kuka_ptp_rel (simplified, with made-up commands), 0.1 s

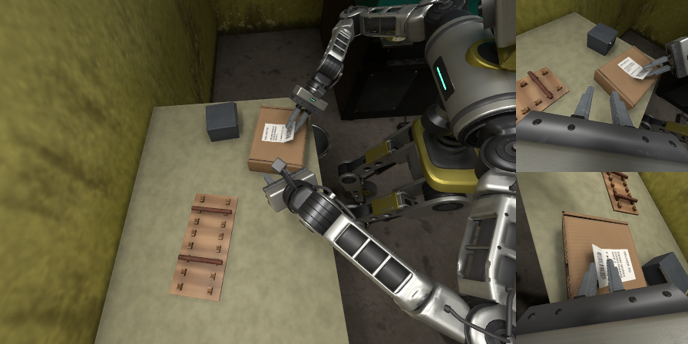R joints 60 44 -75 123 -134 52 -15, 444 -25 95, 48 58 -66, 83 -7 55, 18. L joints 62 70 -58 110 -76 50 -27, 487 205 182, 43 -66 -62, -84 -55 0, 30. Torso joints 386. Base. Camera 462 485 723, 11 -47 -88, -99 -10 -7

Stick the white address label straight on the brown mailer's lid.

R: PTP_REL {A1 -0.01, A2 0.03, A3 0.02, A4 0.06, A5 -0.02, A6 0.02, A7 0.02}
L: PTP_REL {A1 0.01, A2 0.03, A3 0.01, A4 0.07, A5 -0.02, A6 -0.01, A7 0.05}
